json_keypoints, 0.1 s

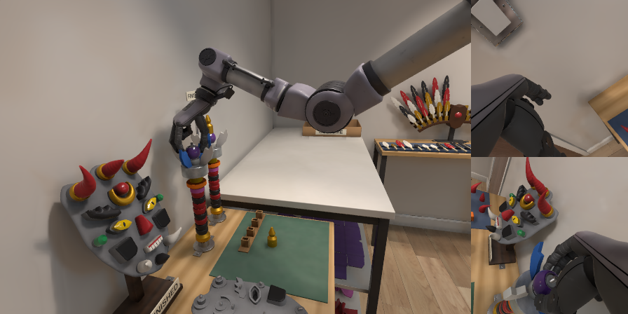R 661 -318 314, 0 0 -100, 68 73 0, 35, tips 15 21 124, 23 71 125, 5 71 125, -12 43 56, -28 40 51. L 592 425 282, 0 0 -100, -100 0 0, 96, tips 15 12 123, 26 -105 124, 5 -106 125, -16 -106 122, -40 -102 103. Base. Camera 307 264 500, 35 -89 -30, -94 -34 -6
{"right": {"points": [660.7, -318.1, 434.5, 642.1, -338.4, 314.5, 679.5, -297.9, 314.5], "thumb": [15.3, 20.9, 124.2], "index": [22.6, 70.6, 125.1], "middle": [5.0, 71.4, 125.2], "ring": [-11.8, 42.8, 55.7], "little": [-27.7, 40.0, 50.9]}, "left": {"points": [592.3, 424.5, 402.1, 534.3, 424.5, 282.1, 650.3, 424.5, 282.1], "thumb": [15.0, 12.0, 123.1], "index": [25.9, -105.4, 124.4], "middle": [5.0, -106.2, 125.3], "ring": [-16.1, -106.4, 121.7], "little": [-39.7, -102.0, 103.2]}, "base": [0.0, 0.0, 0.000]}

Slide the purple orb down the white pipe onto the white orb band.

{"right": {"points": [660.4, -317.8, 431.4, 646.9, -332.9, 311.3, 674.5, -303.0, 311.4], "thumb": [16.6, 36.0, 121.2], "index": [22.1, 63.3, 123.5], "middle": [5.0, 63.6, 123.0], "ring": [-11.7, 42.8, 55.6], "little": [-27.5, 40.0, 50.8]}, "base": [0.0, -0.2, 0.000]}
